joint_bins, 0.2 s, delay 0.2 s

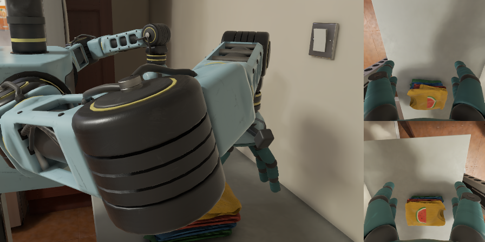R joints 114 67 -99 123 -75 97 57, 384 -244 1021, 0 0 -100, -100 1 0, 112, tips 19 -66 131, 19 66 131, -19 66 132, -19 -66 131. L joints 105 79 -87 126 -77 102 48, 364 298 1021, 0 0 -100, 100 -1 0, 112, tips 19 66 131, 19 -66 131, -19 -66 131, -19 66 131. Torso joints 662. Base. Camera 151 -694 1292, 28 91 -30, 96 -28 2

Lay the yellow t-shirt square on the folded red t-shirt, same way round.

done
